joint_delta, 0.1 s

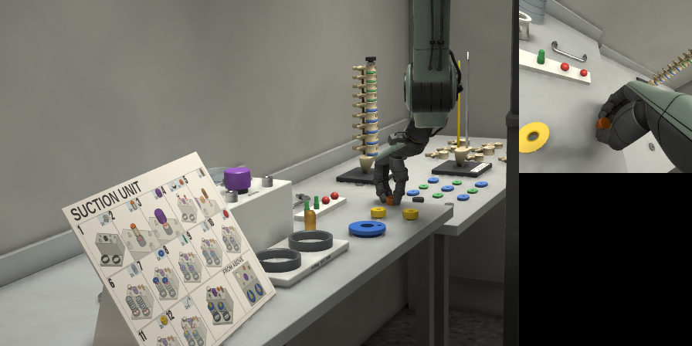R joints 79 15 65 28 -52 -49, 270 -528 22, 0 0 -100, 74 -67 0, 19, tips 20 38 148, 31 76 150, 8 77 150, -13 49 76. Torso joints 818. Base. Camera -186 1564 568, 35 -91 -22, -93 -35 -4

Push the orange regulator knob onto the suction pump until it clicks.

R504496545507444478485t504537484i497479492m499480491r500500498 B500500500
